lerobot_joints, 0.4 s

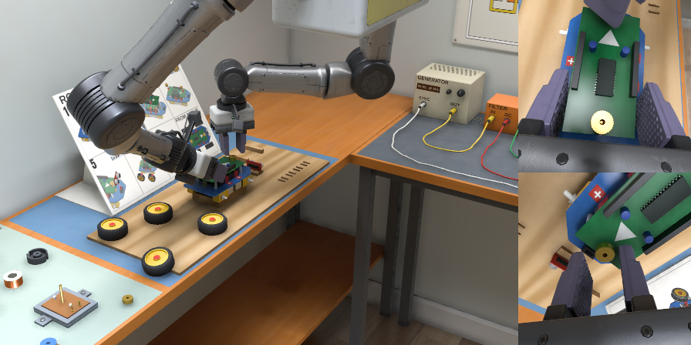R joints 6 12 -43 101 13 -96 80, 340 -71 963, 0 0 -100, 58 82 0, 28. L joints 39 32 -98 87 -66 16 -83, 340 23 941, -1 -81 -58, -100 2 0, 63. Torso joints 639. Base. Camera -602 1199 1672, 51 -74 -44, -83 -56 -1
{"right_j1.pos": 5.9, "right_j2.pos": 12.4, "right_j3.pos": -42.9, "right_j4.pos": 100.7, "right_j5.pos": 13.4, "right_j6.pos": -96.2, "right_j7.pos": 79.5, "right_grip.pos": 30, "left_j1.pos": 38.5, "left_j2.pos": 32.4, "left_j3.pos": -97.6, "left_j4.pos": 87.1, "left_j5.pos": -65.7, "left_j6.pos": 15.6, "left_j7.pos": -82.9, "left_grip.pos": 67, "t1.pos": 638.7, "forward.pos": 0.0, "left.pos": 0.0, "turn_left.pos": 0.0}

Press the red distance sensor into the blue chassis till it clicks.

{"right_j1.pos": 2.4, "right_j2.pos": 12.0, "right_j3.pos": -29.7, "right_j4.pos": 101.0, "right_j5.pos": 26.8, "right_j6.pos": -98.2, "right_j7.pos": 85.1, "right_grip.pos": 30, "left_j1.pos": 38.2, "left_j2.pos": 32.5, "left_j3.pos": -97.2, "left_j4.pos": 87.1, "left_j5.pos": -65.4, "left_j6.pos": 15.9, "left_j7.pos": -83.3, "left_grip.pos": 51, "t1.pos": 638.1, "forward.pos": 0.0, "left.pos": 0.0, "turn_left.pos": 0.0}
